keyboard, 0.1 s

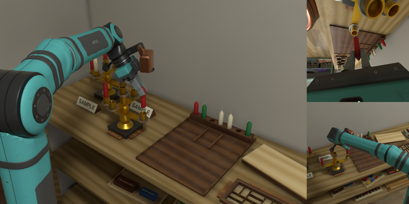R -50 568 1041, 49 86 -11, 21 0 98, 17. Camera 782, -1 51 86, 100 2 0

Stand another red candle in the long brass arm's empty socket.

> x17
